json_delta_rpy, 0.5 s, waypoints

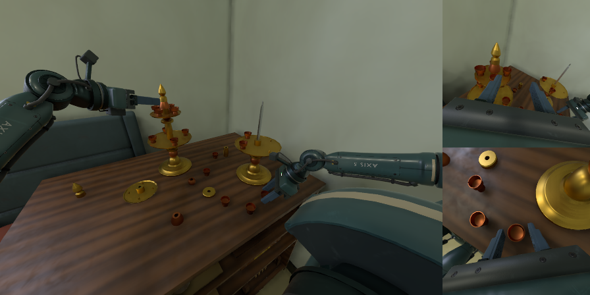R 306 -436 25, 46 29 -84, 53 -84 0, 49. L 616 -181 348, 31 -92 -24, -95 -32 2, 60. Base. Head -39 29. Camera 100 -57 440, 68 -55 -48, -63 -78 0

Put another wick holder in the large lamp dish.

{"right": {"position": {"x": -0.1, "y": -0.1, "z": -0.9}, "rotation": {"roll": -0.1, "pitch": 0.0, "yaw": 0.0}, "grip": 0.05}, "left": {"position": {"x": 0.2, "y": 0.2, "z": 0.0}}, "head": {"pan": -0.1, "tilt": 0.0}}
